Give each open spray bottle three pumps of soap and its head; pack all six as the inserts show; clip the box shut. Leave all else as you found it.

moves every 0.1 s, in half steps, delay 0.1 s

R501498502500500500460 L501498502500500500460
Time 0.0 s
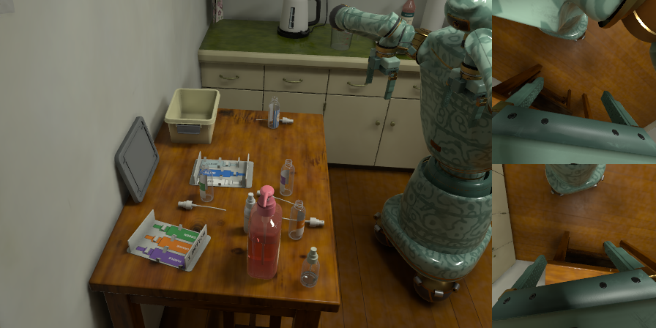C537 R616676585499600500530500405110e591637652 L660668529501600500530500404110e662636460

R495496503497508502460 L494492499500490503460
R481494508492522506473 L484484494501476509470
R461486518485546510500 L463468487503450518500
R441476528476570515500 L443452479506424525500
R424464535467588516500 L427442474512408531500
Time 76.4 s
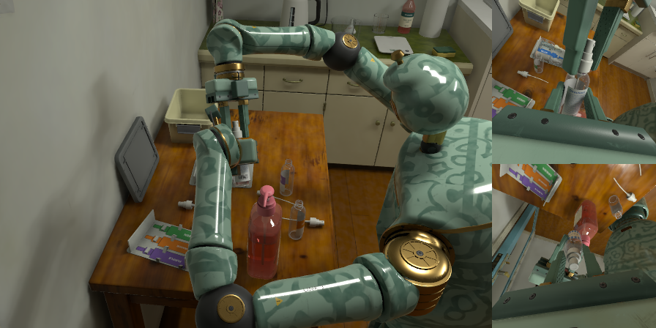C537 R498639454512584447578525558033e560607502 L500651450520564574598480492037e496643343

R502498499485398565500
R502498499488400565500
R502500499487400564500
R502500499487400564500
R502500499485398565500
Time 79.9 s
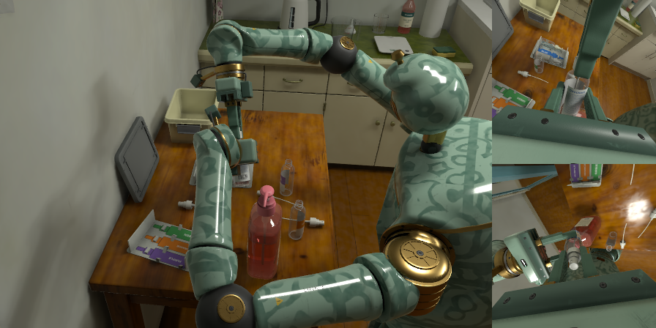C537 R498639453512583446528549582024e559610503 L500651450519564574598480492037e496643343

R502500499514594441500e504484492
R500500500514594441500
R501498502514594441500
R501500502516596440500
R500500500514596441500
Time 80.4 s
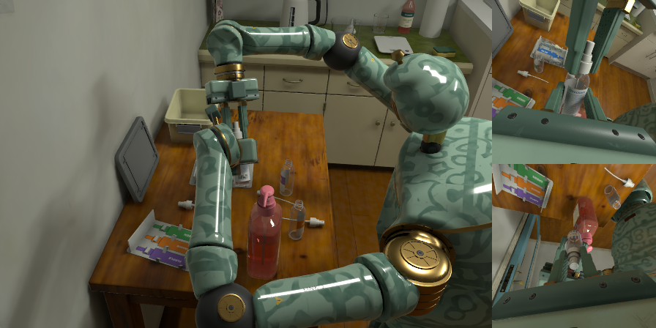C537 R498640453513583446596504528024e561606502 L500651450520565574598480492037e496642343

R502498499514594441500
R502498499514594441500
R500498500514596441500e507482485
R500500500514596441500
R501500502514592443500
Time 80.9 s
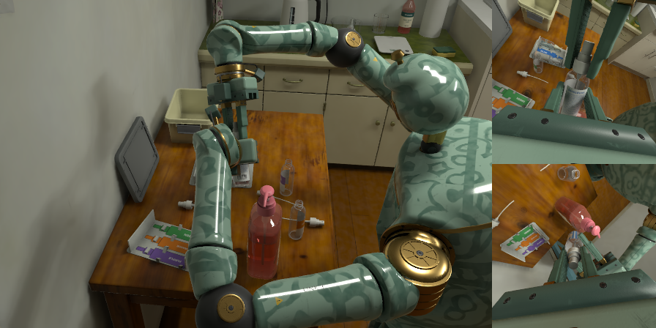C537 R499640453513584447572455447024e562603499 L500651450520564574597480491037e496643343

R500500500511566460504
R502498499495468521500 L502498499500498500500
hold
hold
hold
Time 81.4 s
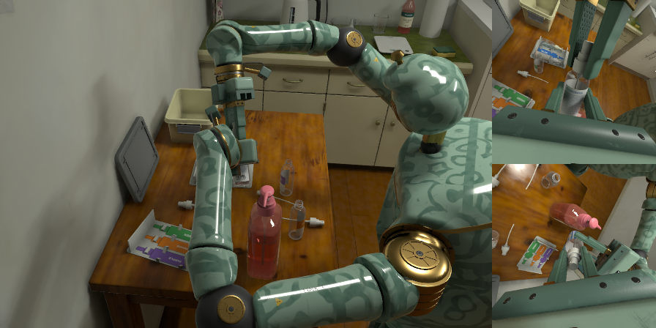C537 R499640453513583446555449434025e562603498 L500651450519564574598480492036e496643343

hold
L503500500500502500500
hold
hold
R502498499500498500513 L502498499
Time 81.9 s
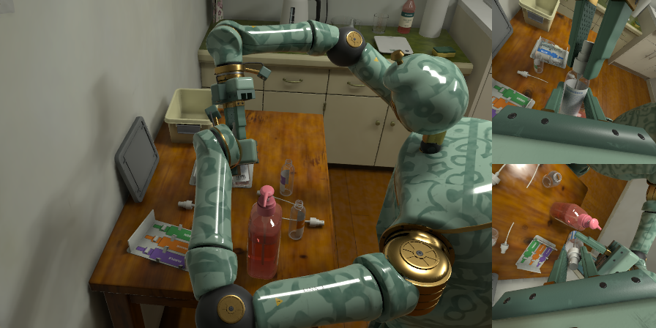C537 R499640453513584447555449434025e562603498 L500651450520564574598480492036e496643343

hold
hold
hold
R501500502500500503500
R502500499495492511500
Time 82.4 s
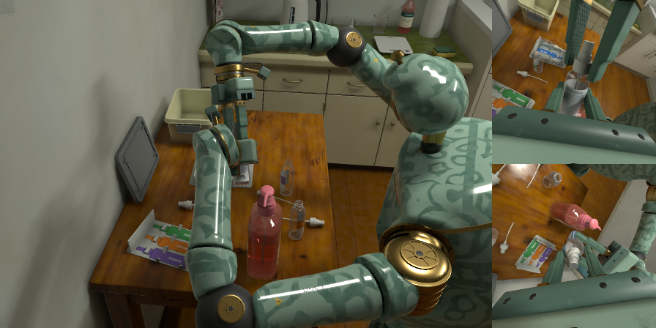C537 R499640453513584447556449434038e562603498 L500651450520564574597479491036e496643343

R502498499487482524500
R499500498473470541500
R499498498458466555500
R500498497446470558500
R500496497438478554500
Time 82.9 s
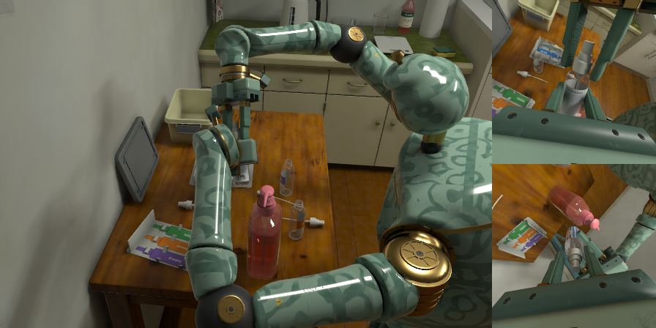C537 R498640453503575434579458456038e566606510 L500651450520564574597480491036e496643343

R499494496434488545500
R499494496430494536500e516606570
R500494497428498527500
R502494499429502521500
R500494500433506516500
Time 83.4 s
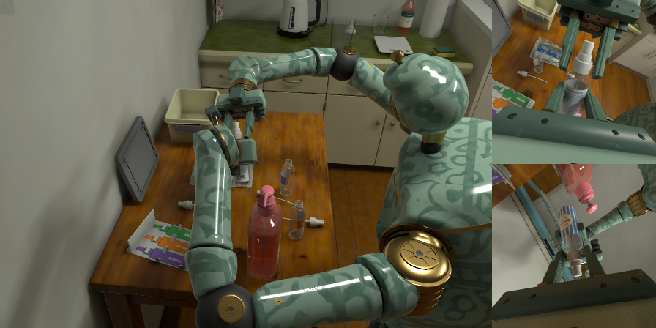C537 R498639451492523403596475486038e570630531 L500651450520564574597480491036e496643343

R500496500438508513500
R500496500451506508500
R502498499466504504500
R502498499482502503500
hold
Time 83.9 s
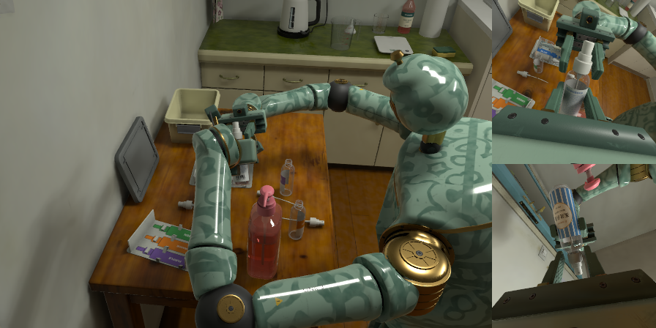C537 R498638452487474405598480492038e572657533 L500651450520564574597480491036e496643343

hold
R502498499
hold
hold
R503494500500500500483
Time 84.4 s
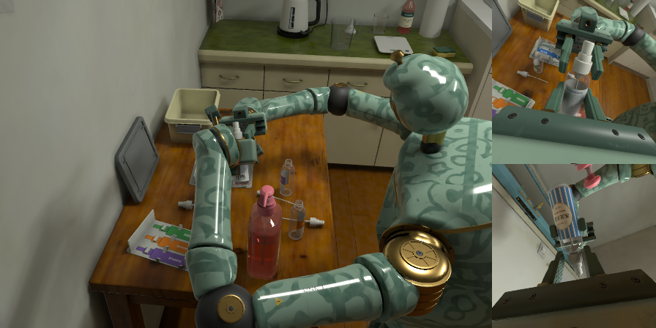C537 R498637452487472405598480492038e572657533 L500651450520564574597480491036e496643343

R502488503
hold
hold
hold
R503496500500500500495
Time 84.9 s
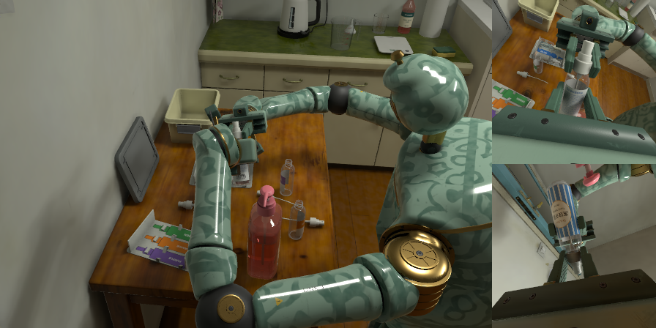C537 R498636452487473405598480492025e572656534 L500651450520564574597479491036e496643343

hold
hold
hold
L502498499500500500500
hold
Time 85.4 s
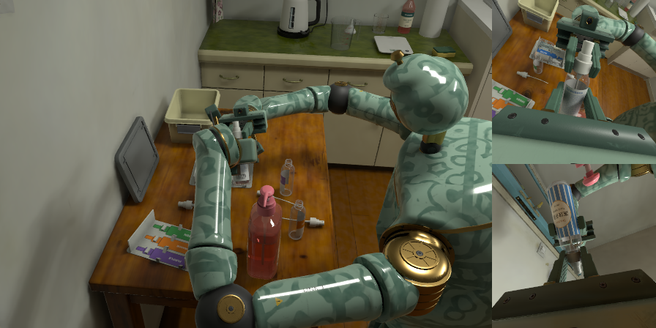C537 R498636452487473405598480492025e572656534 L500651450520564574597480491036e496643343

hold
hold
L502498499
hold
hold
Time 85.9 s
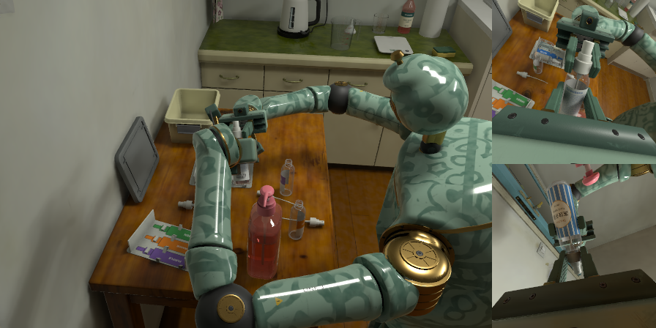C537 R498636452487473405598480492025e572656534 L500651450520564574597479491036e496643343

hold
hold
L502500499500500500529
hold
hold
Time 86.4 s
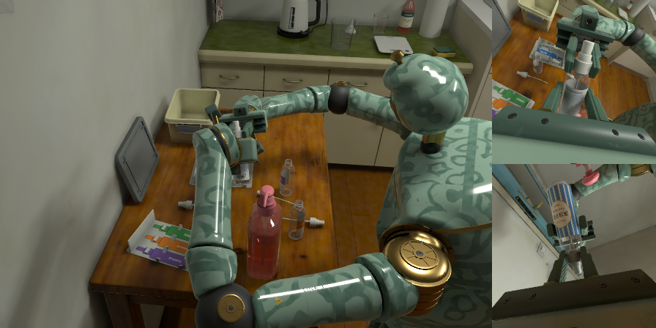C537 R498636452487473405598480492025e572656534 L500651450520564574597479491057e496643343

hold
R502504506 L499496496
R506514515501500502500 L497492490
R507528530511504509500 L493488483503500500500
R506540543526510523500 L489484478504502502500
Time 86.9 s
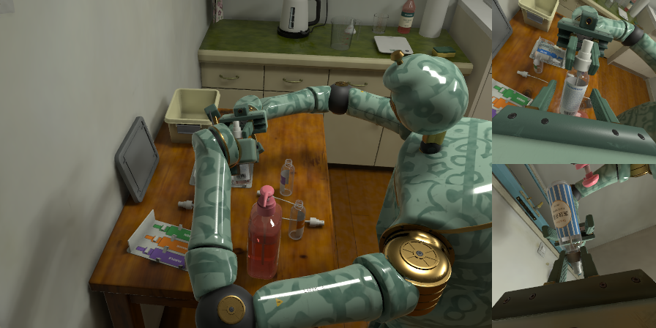C537 R498638454487473405598480492025e573657534 L500650449520564574597479491065e496642342

R500550552549516541500 L483496487507504503500
R495554555571518558500 L474520509510504503500
R490556561582514567500 L468546531514504502500
R487562568589504569500 L465564547516504506500
R489568577592494567500 L464572553517504507500
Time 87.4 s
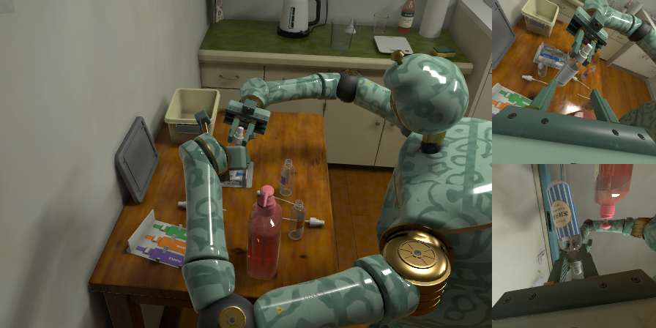C537 R498651467477512403594528481025e580648540 L494653450521559578598482487065e496647341

R492572585596484562500 L464574556519504506500
R495576590597474556500e510444500 L462574557519502506500
R495582592597466549500e504448495 L462576557517502507500
R497586596598456541500 L462576557517502507500
R499588599599450532500 L462576557517502507500
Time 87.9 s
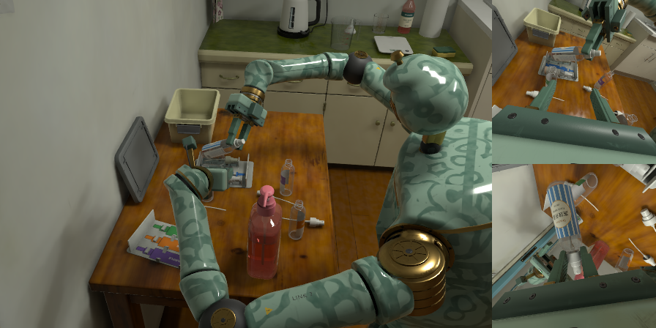C537 R495673492468572439558566548025e583633541 L483675466521546586598491481065e496665353

R503588596597444522500 L465574554517502507500
R504588591594440511500 L467566550517502507500
R504574574580448505500 L472552540513500505500
R503554552558462498500 L481538528510500503500
R504530529535478497500 L490518517507500503500
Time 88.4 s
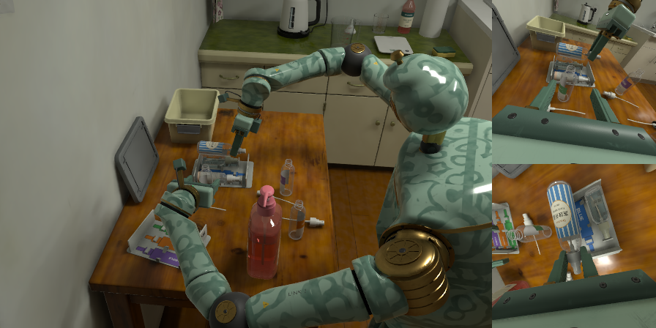C537 R495693514472595489516516597025e579627537 L475691477521535591597498478065e499676364

R503514510514490500500 L497508507
hold
R502500499500500500500
hold
hold
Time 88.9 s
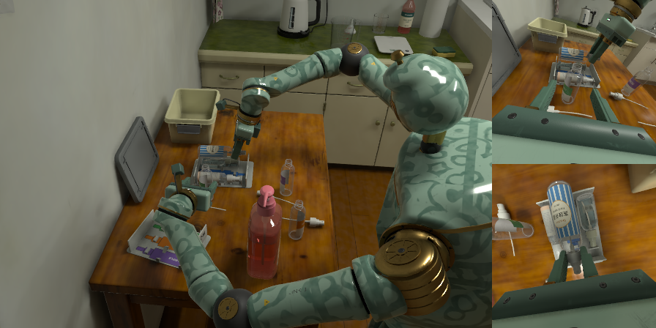C537 R495697518473596501506500600025e578627536 L474694480521533592597500478065e500679367

hold
hold
hold
hold
R502498499 L500496500
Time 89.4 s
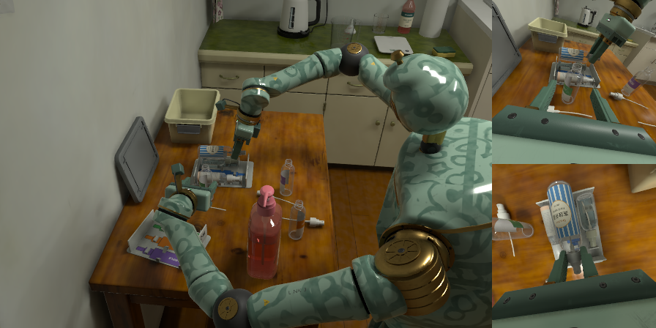C537 R495697518473596501506500600025e577627536 L474694479521533592597500478065e500679367

hold
hold
L502498499
hold
hold
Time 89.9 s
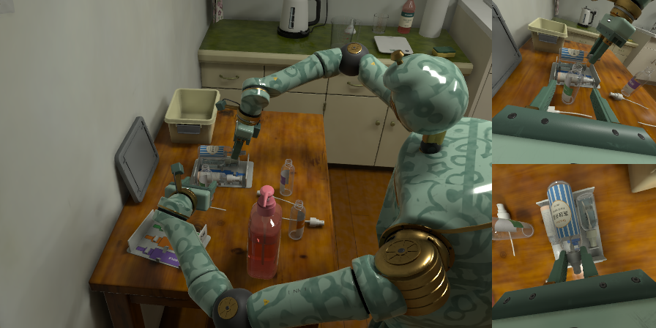C537 R495697518473596501506500600025e577627536 L473694480521533592597500478065e500678367

hold
hold
R502500499
R502506499 L502504503
R503516498 L503510508
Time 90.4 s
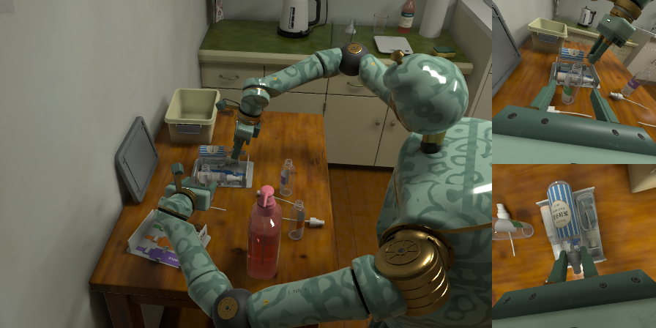C537 R495697518473596501506500600025e577627536 L473694479521533592597500478065e500678367

R503532498 L507520520
R502544496500502500500 L508528531
R502548496 L510532542
R502546499 L512532548498498501500
R502538499 L511528543
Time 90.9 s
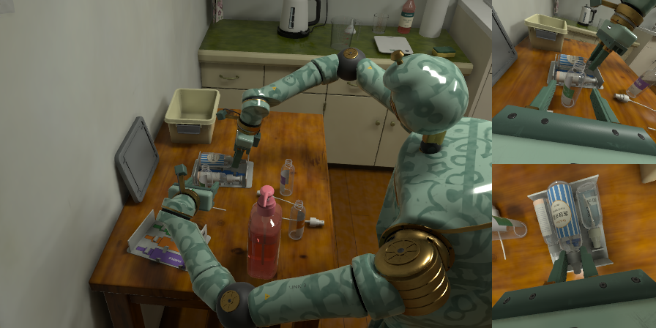C537 R495706517474596502507500600025e576631536 L475699486521533592597500478065e501681374

R502528499e493510497 L510520535
R502516499 L505512521500500500500
R502508499 L504506512
hold
hold
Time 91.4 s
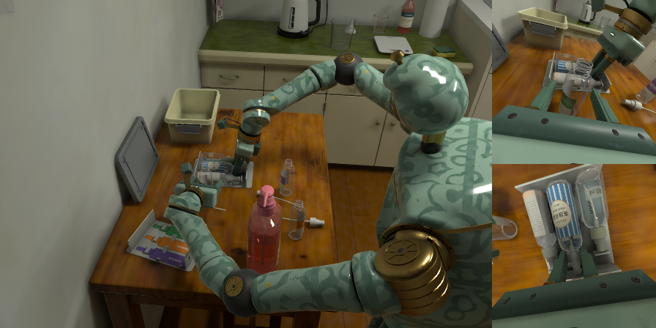C537 R495713517473596502507500600025e575634536 L477704494521534592598500478065e503682382

hold
R500498500500500500500
hold
hold
hold
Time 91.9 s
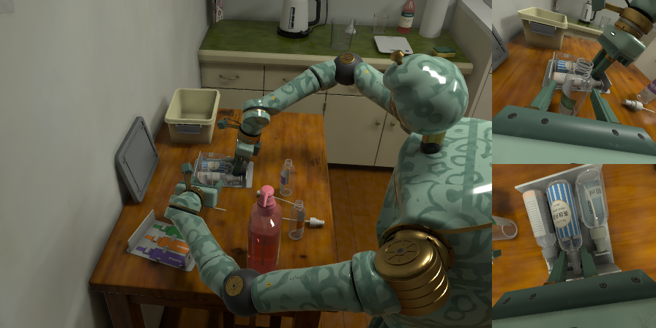C537 R495713517473596502507500600025e575634536 L477705494521534592598500478065e503682382

R502500499500500500510 L502498499500500500468
R502500499500500500507
hold
hold
hold
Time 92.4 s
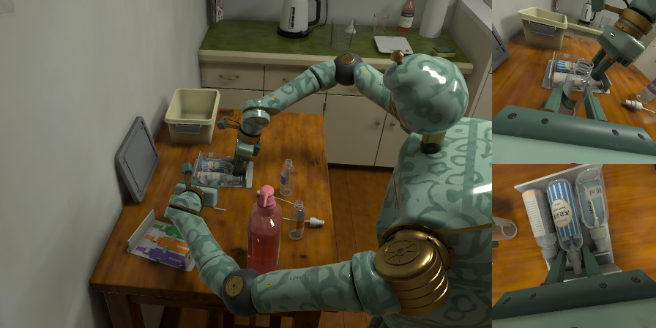C537 R495713517473596502507500600032e575634536 L477705494521534592598500478037e503682382

L502498499500500500495
hold
R502494499 L502490499
R503488500 L502478499
R504474499 L500452500
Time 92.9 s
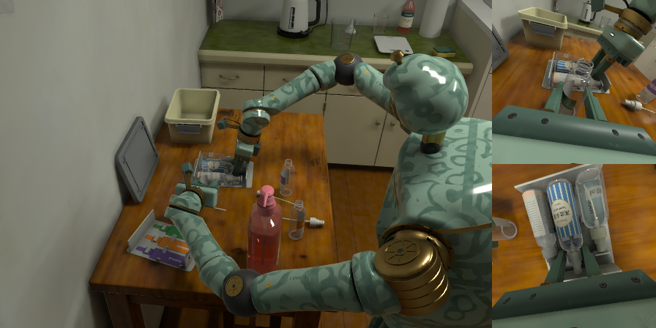C537 R495712517473596502507500600032e575634536 L477703494521534592598500478037e503681381

R504458499 L500424500
R503442498 L502396499
R503432498 L504380499
R502428499 L504374499
R502432499 L503376498
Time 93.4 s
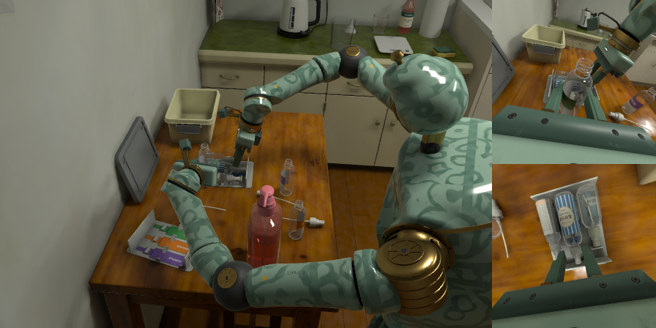C537 R496699517472596502507500600032e578626536 L477680494520534592598500478037e497668379

R500446500 L502398499
R500462500 L502428499
R502480499 L500462500
hold
L502496499
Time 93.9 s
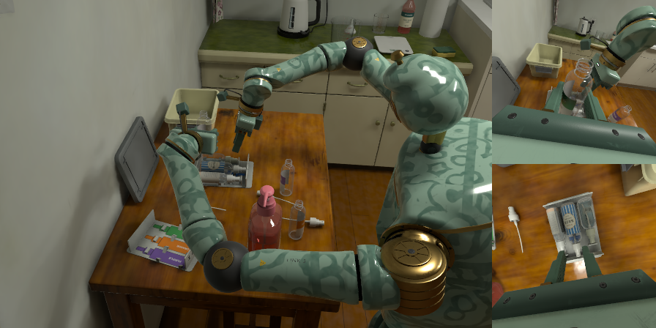C537 R496689517473596502507500600032e579622535 L477661494521534592598500478037e495659380

R501498502
hold
hold
B500498503
B499493511
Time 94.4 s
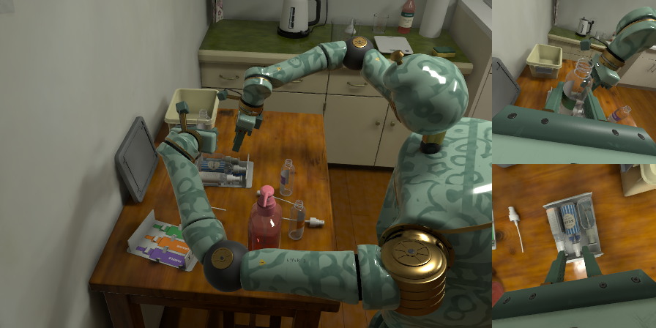C537 R496689517473596502507500600032e579622535 L477661494521534592598500478037e495659380

B499486523
B498479534
B498473544
B498468552
R502498499 B498463561
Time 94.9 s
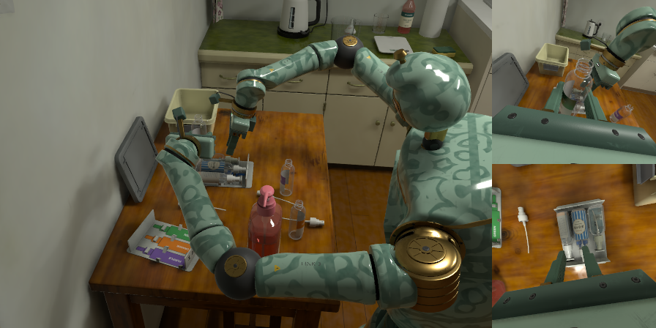C537 R490689512473596499497500600032e572622538 L473661487512534593599500487037e502659375

B498458568
B498454574
B498452578
B498451581
B498450582
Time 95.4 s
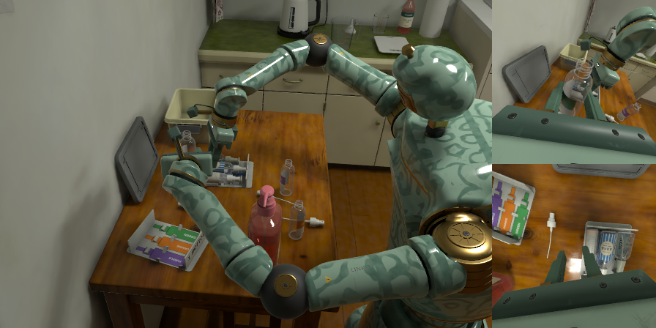C537 R477689495474596492473500596032e550622540 L467661467488534593599500512037e523659365

B498449582
B498450581
B498452578
B498455573
B498459567
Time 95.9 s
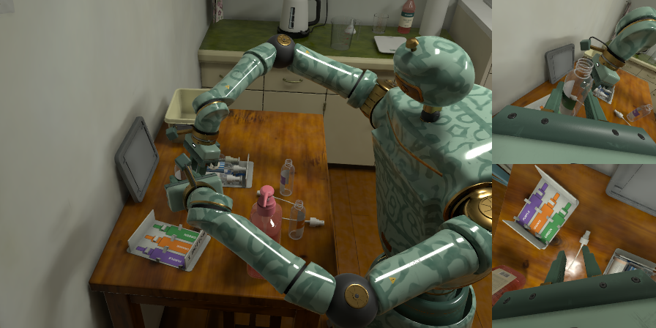C537 R468689472477596485446500584032e524622536 L467661442461534586591500541037e550659361

B498463560
B498468552
B498474543
B498480533
B499487521
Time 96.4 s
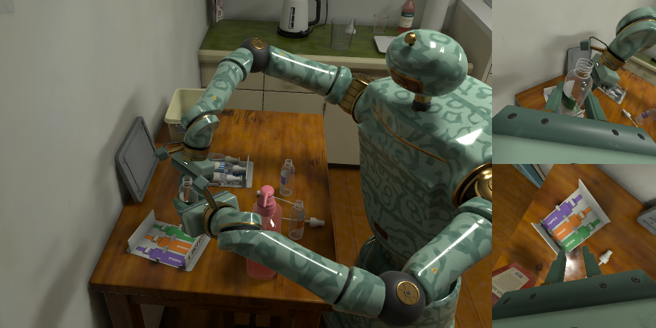C537 R466689453481596480429500570032e505622528 L471661424444534575580500560037e570659363

B499493510
hold
hold
hold
hold
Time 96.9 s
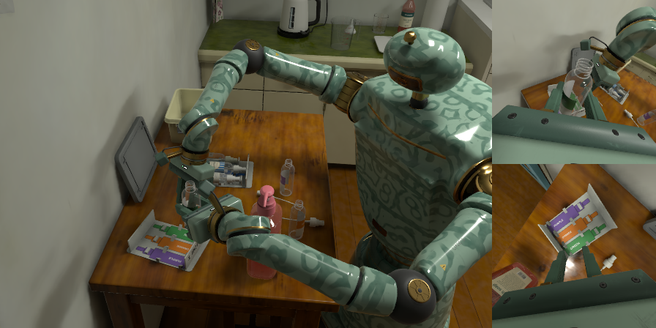C537 R466689451481596480427500568032e504622528 L472661422442534574578500562037e572659364

R510482497500500497500 L512504496496504498500
R523462491500498493500 L526512491490510497500
R545434480500498486500 L548520481481518494500
R561414471500498480500 L566532475471526491500
R576404465501496477500 L580540467467532489500
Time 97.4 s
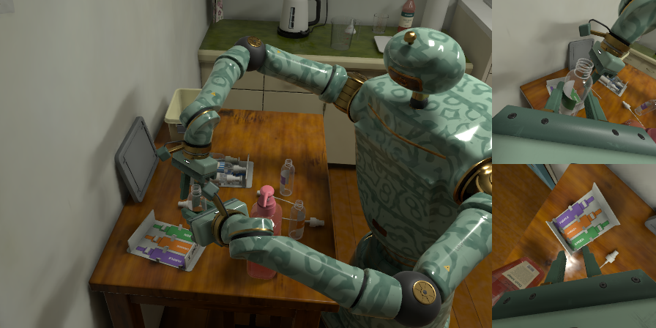C537 R472679448489597480426505567032e506617526 L478664419449543575584503555037e575657360

R585406461500496476500 L589542463466536487500
R593412458501496474500 L594542460465540486500
R598416455501496474500 L596542458465542486500
R604424453502496472500 L590536468471540487500
R604434453501496470500 L581530479475536486500
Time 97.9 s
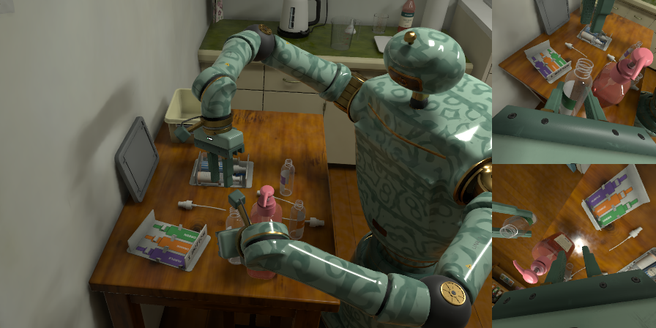C537 R493658439508598481427519565032e510608519 L499674410477566571596505527037e581650354

R597456457501496470500 L563522502480528490500
R585480464500496473500 L544512523487518492500
R557504476500498480500 L524502530493510497500
R529516489500498490500 L511496529
R510514497
